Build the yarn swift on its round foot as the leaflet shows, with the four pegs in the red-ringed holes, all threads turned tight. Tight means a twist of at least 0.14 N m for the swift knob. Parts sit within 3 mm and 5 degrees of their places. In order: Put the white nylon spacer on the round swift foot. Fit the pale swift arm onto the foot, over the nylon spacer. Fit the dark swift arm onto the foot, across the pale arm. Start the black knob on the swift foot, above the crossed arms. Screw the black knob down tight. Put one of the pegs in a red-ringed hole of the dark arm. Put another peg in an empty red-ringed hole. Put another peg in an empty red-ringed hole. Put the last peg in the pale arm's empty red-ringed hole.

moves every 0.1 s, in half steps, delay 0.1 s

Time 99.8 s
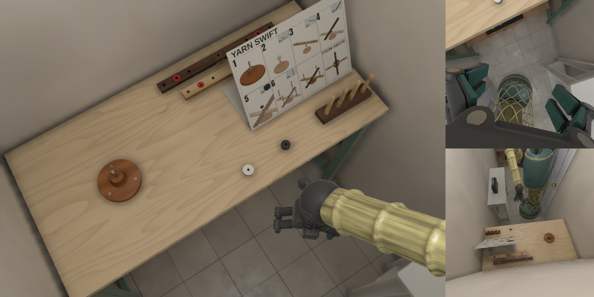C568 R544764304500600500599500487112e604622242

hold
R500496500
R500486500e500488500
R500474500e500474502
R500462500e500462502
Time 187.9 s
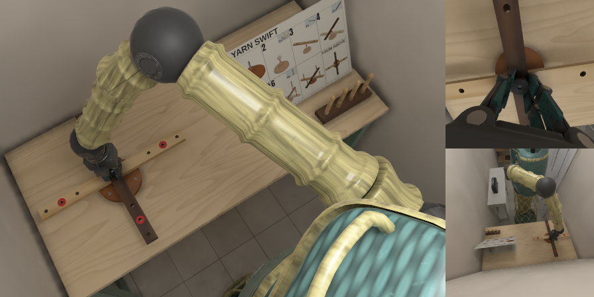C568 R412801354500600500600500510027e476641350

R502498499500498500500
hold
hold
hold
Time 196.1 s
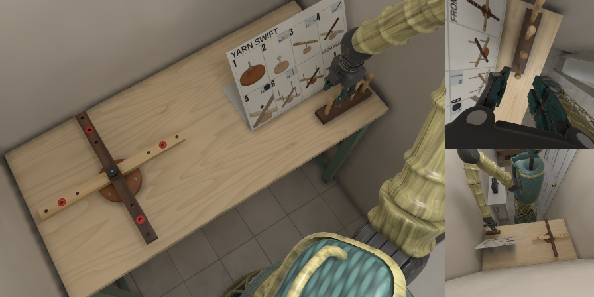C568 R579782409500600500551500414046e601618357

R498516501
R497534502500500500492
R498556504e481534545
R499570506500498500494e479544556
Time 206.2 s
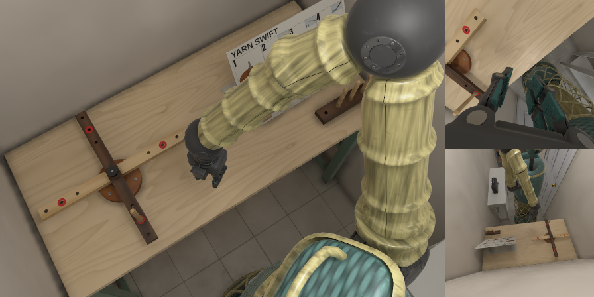C568 R489766341499600500589501454038e549605330

R588510560501516497500e550498515
R588510560501514497503e550498515
R588510562502514499500e550500515
R588510562502516499504e550500515
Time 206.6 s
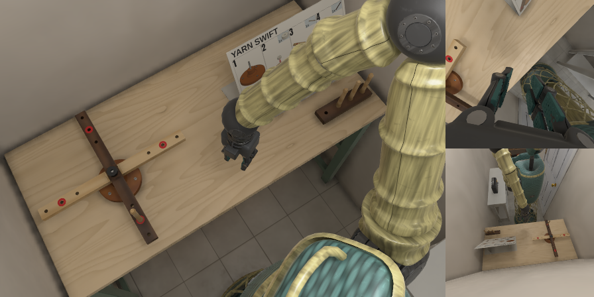C568 R508768354499600499583500445041e561605334

R586508564502516499500e549502516
R585508566501516497500e549504516
R585510566502516496500e549508516
R585510566503514498500e549508516
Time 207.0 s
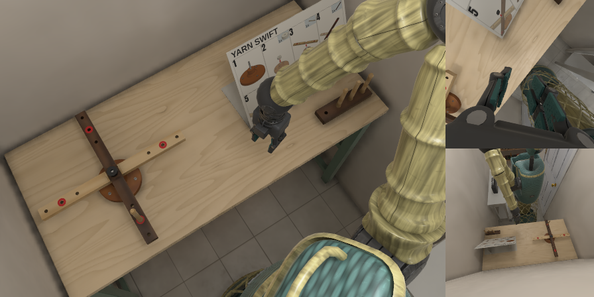C568 R527770368499600499576500435042e575606339

R585508566502514499500e549508516
R585508566501516497503e550512515
R587510568502516496500e550514515
R587510568503516498500
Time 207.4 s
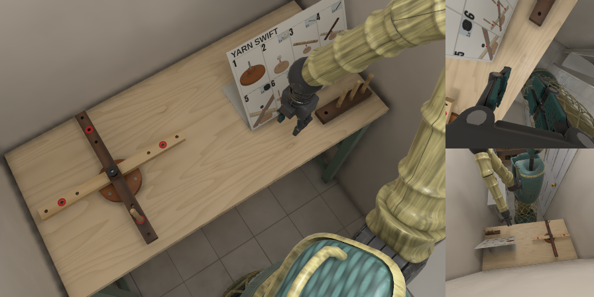C568 R546772382499600499568500427045e589609344

R585508566502516499500
R587508568501514497500e550518515
R587508568502514496500e551520517
R587510568503514498500
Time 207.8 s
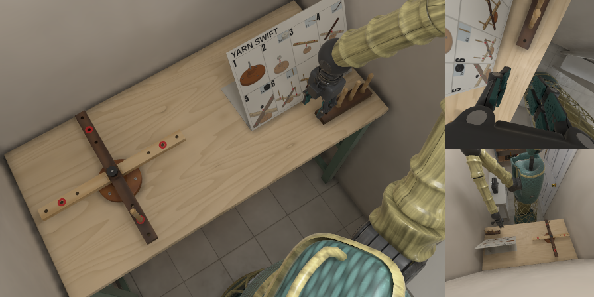C568 R565775396499600499559500420045e602613348

R585510566502512499500
R584514565501510497500e529524519
R578524562e509524530
R565534553501504497500
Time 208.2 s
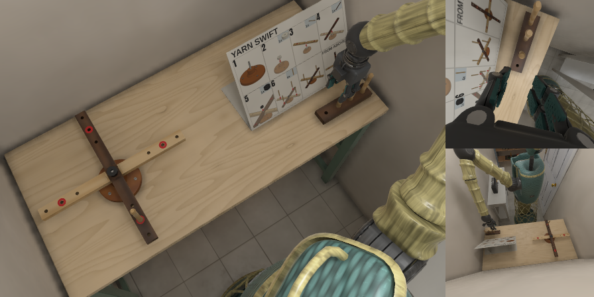C568 R583778410499600499552500415045e614619352

R540536533
R517532515
R503518505
hold
